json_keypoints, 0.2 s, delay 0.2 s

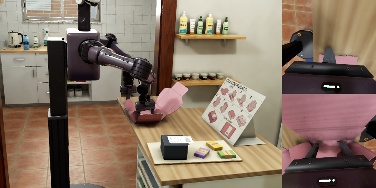R 405 -140 896, 15 10 -98, -99 1 -15, 69. L 367 237 888, 1 7 -100, 100 0 1, 0. Base. Camera -73 -1846 1583, 24 93 -29, 97 -24 4
{"right": {"points": [386.8, -152.5, 1014.0, 449.1, -140.5, 902.9, 360.8, -140.1, 889.3]}, "left": {"points": [366.6, 228.3, 1007.4, 377.4, 236.8, 887.8, 357.4, 236.8, 887.6]}, "base": [0.0, 0.0, 0.000]}

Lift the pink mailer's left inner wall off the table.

{"right": {"points": [385.1, -152.6, 1006.2, 449.5, -140.3, 896.2, 361.2, -139.6, 881.0]}, "left": {"points": [368.1, 221.9, 1007.8, 378.2, 229.8, 888.0, 358.2, 229.7, 888.0]}, "base": [-0.1, 0.1, 0.000]}
